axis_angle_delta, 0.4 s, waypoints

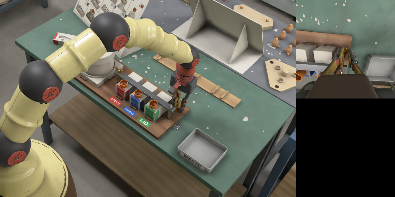R 708 -49 41, 0 0 -100, 28 -96 0, 14. Camera -153 -745 1316, 46 47 -75, 76 -65 6

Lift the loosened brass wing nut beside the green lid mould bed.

position: 0.0 0.0 -1.4; rotation: 0.03 -0.60 0.80 0.7; gripper: 2.9
